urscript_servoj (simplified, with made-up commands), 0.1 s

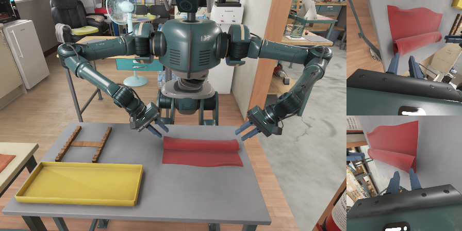R joints 91 55 -111 116 -65 42 30, 378 -96 67, -8 64 -76, 19 -74 -64, 26. L joints 84 74 -102 113 122 -56 11, 372 215 67, -7 -64 -76, -18 -74 64, 26. Torso joints 349. Base. Camera 1064 -5 595, -84 -6 -55, -7 100 0
right: servoj([1.5902, 0.9593, -1.9307, 2.0207, -1.1298, 0.7373, 0.5300])
right: rq_move(195)
left: servoj([1.4653, 1.2831, -1.7778, 1.9650, 2.1224, -0.9856, 0.1872])
left: rq_move(195)
set_torso([0.349])
set_base([0.000, 0.000, 0.0000])

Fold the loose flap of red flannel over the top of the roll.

right: servoj([1.6207, 0.8202, -1.8935, 1.8902, -1.1197, 0.9118, 0.3247])
left: servoj([1.5360, 1.1392, -1.7856, 1.8715, 2.0611, -1.1219, 0.0443])
set_torso([0.350])
set_base([0.000, 0.000, 0.0001])
